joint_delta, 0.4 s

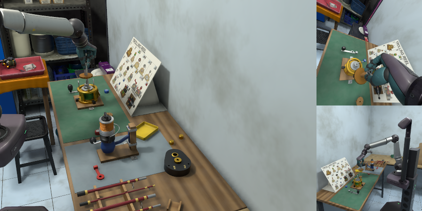R joints -1 13 44 96 17 46 -47, 378 363 230, 1 -1 -100, 18 98 -1, 5, tips 14 36 124, 24 56 126, 6 57 125, -11 42 56, -22 42 51. Torso joints 575. Base. Camera 639 -1053 794, 5 88 -48, 100 -5 3

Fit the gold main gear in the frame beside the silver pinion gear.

R411511461488408445683495t502517494i497490496m500492497r500500500l501499501
